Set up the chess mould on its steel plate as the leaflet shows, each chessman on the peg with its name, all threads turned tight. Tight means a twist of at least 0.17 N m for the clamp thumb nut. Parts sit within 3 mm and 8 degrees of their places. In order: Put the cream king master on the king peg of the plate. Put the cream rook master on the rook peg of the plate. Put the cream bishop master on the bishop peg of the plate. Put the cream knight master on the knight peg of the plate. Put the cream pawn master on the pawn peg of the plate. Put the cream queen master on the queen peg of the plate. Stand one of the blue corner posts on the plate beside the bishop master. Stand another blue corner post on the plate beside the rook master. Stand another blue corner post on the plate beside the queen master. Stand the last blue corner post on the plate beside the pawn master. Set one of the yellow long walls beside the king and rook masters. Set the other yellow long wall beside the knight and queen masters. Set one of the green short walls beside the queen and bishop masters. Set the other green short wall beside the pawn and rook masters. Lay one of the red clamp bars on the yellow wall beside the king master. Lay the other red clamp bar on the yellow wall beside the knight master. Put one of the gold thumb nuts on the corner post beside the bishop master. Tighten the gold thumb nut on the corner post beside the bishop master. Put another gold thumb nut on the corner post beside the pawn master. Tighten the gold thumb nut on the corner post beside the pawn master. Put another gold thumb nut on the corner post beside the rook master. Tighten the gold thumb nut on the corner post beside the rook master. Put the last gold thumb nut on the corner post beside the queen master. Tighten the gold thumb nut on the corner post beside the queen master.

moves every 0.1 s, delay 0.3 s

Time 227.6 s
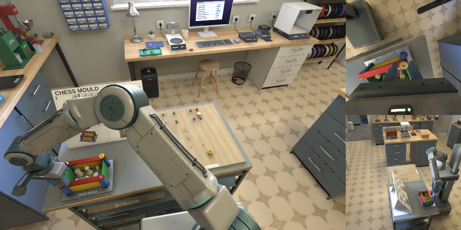C545 R394664319500600500401500484035e473568326

R500500500500442500500
R500500500500446500500
R500500500500466500500
R500500500500487500500
R500500499
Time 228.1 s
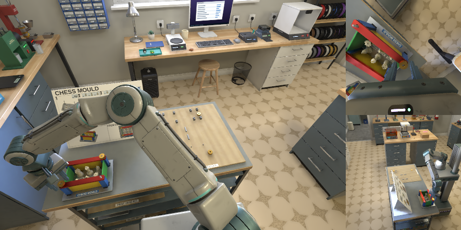C545 R393664319500600500467500406035e475575333

hold
R500500500500501500465
hold
hold
hold
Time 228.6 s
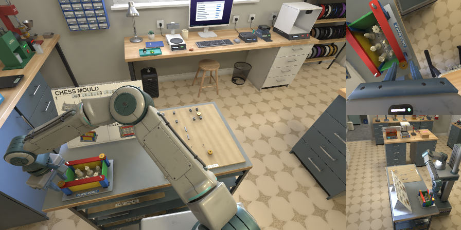C545 R393664319500600500487500401035e475575333

R500500500500504500500
R500500500500524500500e500497498
R501500500500545500500
R501500500500556500500
R501500500500558500500
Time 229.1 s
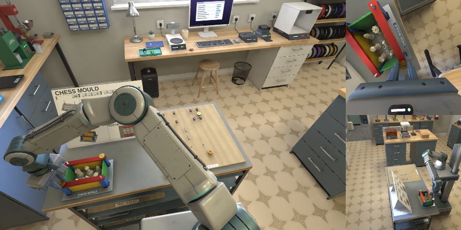C545 R393664319501600500485500401022e475575333

R501500500500558500500
R501500500500558500500
R501500500500558500500
R501500500500558500500e497490487
R501500500500558500500
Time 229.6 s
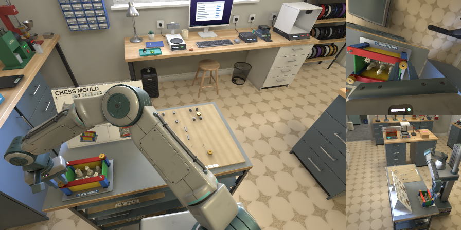C545 R393664319500600500406500467022e473568326

R501500500500559500500
R501500500500559500500
R501500500500558500500
R501500500500558500500
R501500500500558499500
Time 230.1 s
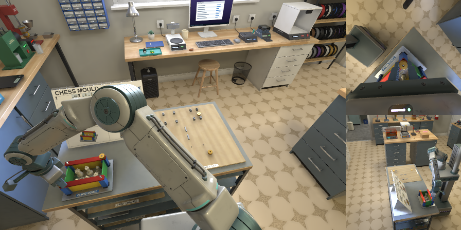C545 R394664319500600499420500560022e471563320

R500500500500558499500
R500500500500558500500
R500500500500558500500
R500500500500558500500
R500500500500558500500
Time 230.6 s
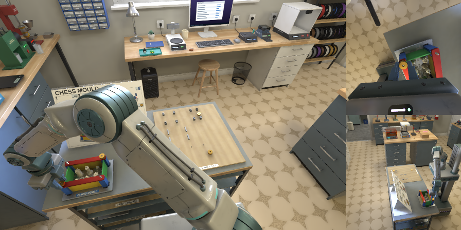C545 R394664319500600500515500599022e468559310

R500500500500558500500e495497486
R500500500500558500500
R500500500500558500500
R500500501500558500500
R501500501500558500500
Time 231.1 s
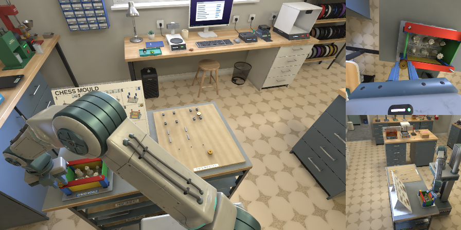C545 R394664319500600500594500533022e465557301

R501500501500558500500
R501500501500558500500
R501500501500558500500
R501500501500558500500
R500500501500558500500
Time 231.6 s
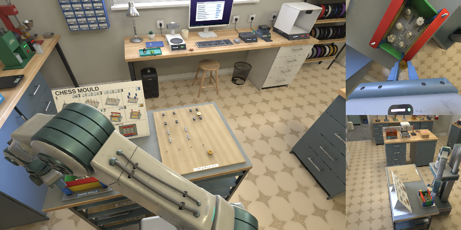C545 R394665319500600499574499433022e462557292

R500500500500554500500
R500499500500534500500
R500499500500513500500
hold
hold
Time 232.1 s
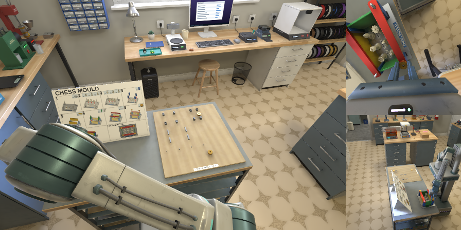C545 R394665319500600500477500403022e458558283

hold
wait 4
R500498501500500500513
hold
R501499500
hold
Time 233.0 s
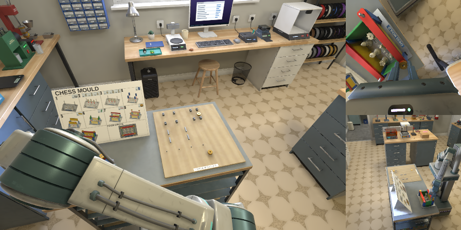C545 R394665319500600500466500406030e458558282

R501500499500487500500
R500500500500464500500
R500500501501447500500
R500500500501442500500
R501500499500442500500
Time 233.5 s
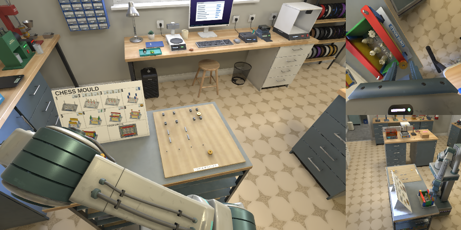C545 R394664319500600500480500402035e458558282

R501500499500442499500
R501500500500442499500
R500500500500442500500
R500500500500442500500
R501500500500442500500
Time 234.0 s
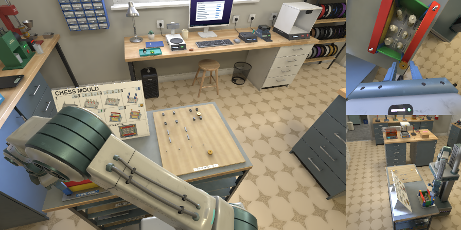C545 R394665319501600500583500444035e462556292

R500500500500442500500
R500500500500442500500
R501500500500442499500
R501500500500442499500
R500500500500442500500
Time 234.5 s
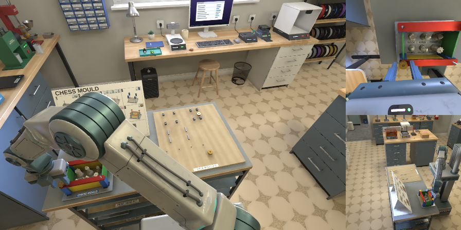C545 R394664319500600500593500537035e465557300

R500499500500442500500
R501500500500442500500
R500500500500442500500
R500500501500442500500
R500499500500442500500
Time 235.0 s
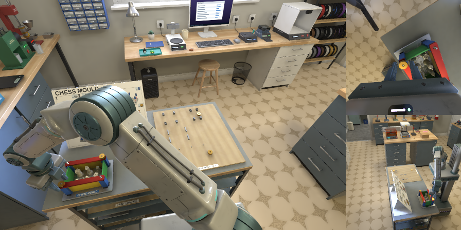C545 R394664319500600500500500600035e468559311

R501500500500442500500
R500500500500441500500
R500500500500442500500
R500500500500442500500
R500500500500442500500
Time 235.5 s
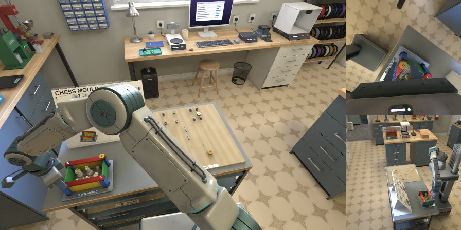C545 R394664319500600500411501546035e471564320

R500500500500442500500
R500500500500442500500
R500500499500442500500
R500500500500442500500e504515515
R500500500500442500500
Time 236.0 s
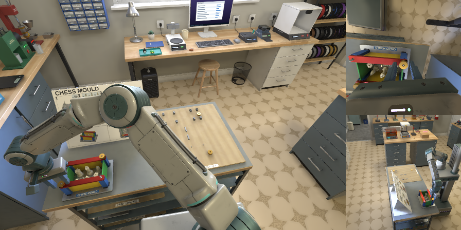C545 R394664319501600500412500453035e473568326

R500500500500454500500
R500500500500477500500
hold
hold
hold
